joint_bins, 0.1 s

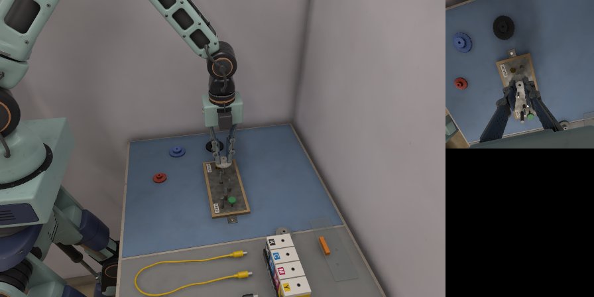R joints -31 39 -20 108 21 36 85, 484 125 902, 0 0 -100, 100 5 0, 18. Torso joints 412. Camera 411 -572 1515, 8 76 -64, 99 -12 -2

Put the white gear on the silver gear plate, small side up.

128 129 129 128 129 127 128 19 128
